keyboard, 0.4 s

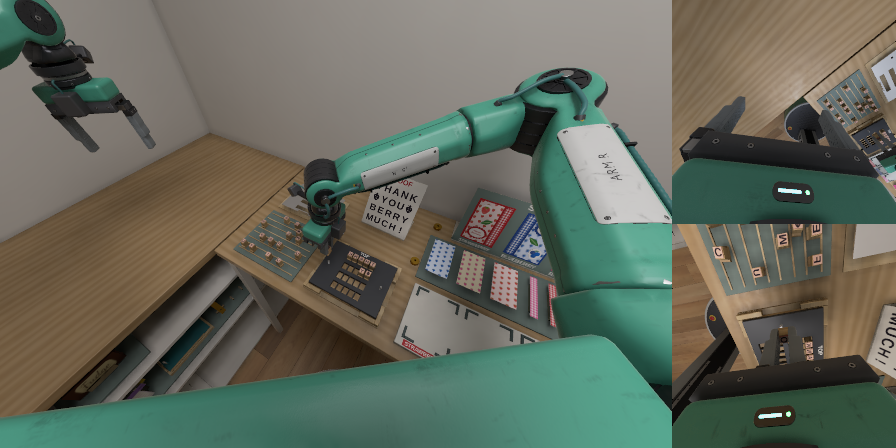R -23 478 330, 0 100 0, 49 0 87, 13. L -478 263 458, 0 100 0, 99 0 12, 110. Camera 561, 0 76 65, 100 0 0

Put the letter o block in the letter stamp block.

R> d65 f12 s28 x5
